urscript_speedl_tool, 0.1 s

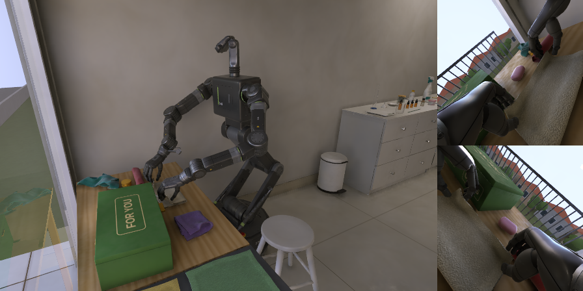R -363 671 1274, -12 98 -14, -63 -18 -75, 26, tips 15 26 125, 21 67 125, 4 67 125, -12 68 122, -28 70 109. L -254 671 1091, -26 96 1, 96 26 -4, 25, tips 15 -27 125, 21 -67 125, 4 -67 125, -12 -68 122, -28 -70 109. Base. Camera 1419, -1 35 94, 100 1 0

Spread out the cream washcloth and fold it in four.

speedl(in_tool([0.000, 0.011, -0.054, 0.00, 0.00, 0.00]), a=5) # right
rq_move(187) # right
set_thumb([0.000, 0.000, 0.000]) # right
set_index([0.000, 0.000, 0.000]) # right
set_middle([0.000, 0.000, 0.000]) # right
set_ring([0.000, 0.000, 0.000]) # right
set_little([0.000, 0.000, 0.000]) # right
speedl(in_tool([0.001, -0.013, -0.054, 0.00, 0.00, 0.00]), a=5) # left
rq_move(188) # left
set_thumb([0.000, 0.000, 0.000]) # left
set_index([0.000, 0.000, 0.000]) # left
set_middle([0.000, 0.000, 0.000]) # left
set_ring([0.000, 0.000, 0.000]) # left
set_little([0.000, 0.000, 0.000]) # left
set_base([0.000, 0.000, 0.00])
